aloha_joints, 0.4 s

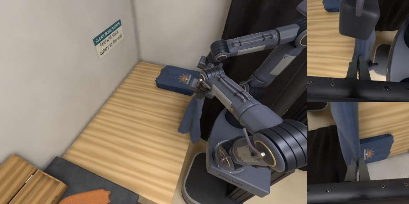R joints -125 20 -94 114 -24 76 -60, 320 -156 394, 25 -35 -90, 97 11 23, 5. L joints -42 -5 2 118 -8 54 -41, 301 18 394, 24 -40 -88, -97 -11 -22, 3. Torso joints 580. Base. Camera 195 613 980, 35 -58 -74, -88 -48 -5
[-0.729, -0.085, 0.034, 2.068, -0.145, 0.935, -0.718, 0.03, -2.173, 0.352, -1.638, 1.985, -0.411, 1.322, -1.042, 0.04, 0.580, 0.000, 0.000, 0.000]

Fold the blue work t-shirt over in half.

[-0.740, -0.123, 0.048, 2.164, -0.118, 0.900, -0.695, 0.00, -2.267, 0.400, -1.714, 2.076, -0.347, 1.301, -1.046, 0.01, 0.581, 0.000, 0.000, 0.001]
